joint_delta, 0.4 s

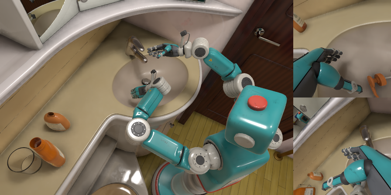R joints 125 -11 -82 34 -58 46 -90, 439 187 1113, -15 98 -11, 88 8 -46, 63, tips 10 -8 81, 14 69 82, 3 70 83, -8 70 80, -19 69 68. L joints 108 54 -93 105 59 -97 142, 433 224 881, 44 -19 -88, -12 -98 15, 63, tips 10 8 81, 14 -69 82, 2 -70 82, -9 -70 81, -18 -68 68. Torso joints 225. Camera 6 412 1630, 44 -24 -87, -31 -94 10

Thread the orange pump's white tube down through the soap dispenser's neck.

R500500499502499499501500 L477300447338530484406500t500501500m500500500r500500500l500500501
